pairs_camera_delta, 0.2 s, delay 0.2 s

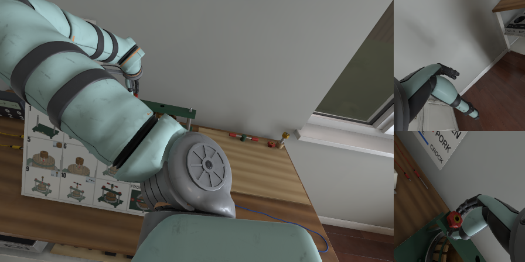R -244 -137 646, -16 77 61, -12 -63 77, 43, tips 12 11 104, 17 67 106, 4 67 105. L -391 448 -222, -16 77 62, 98 18 3, 81, tips 13 10 103, 18 -89 104, 3 -89 105. Base. Head -85 38. Camera 1344, 17 -77 -62

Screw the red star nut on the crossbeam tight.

R: position x=-1 y=-1 z=+1 rotation rx=+8.2 ry=-37.7 rz=-30.0 grip=+1 thumb thumb_x=+0 thumb_y=+0 thumb_z=+0 middle middle_x=+0 middle_y=+0 middle_z=+0 | L: position x=+0 y=-1 z=+0 rotation rx=-0.1 ry=-0.1 rz=+0.1 | base forward=+0 left=+0 turn_left=+0.0 | head pan=+0.1 tilt=+0.0
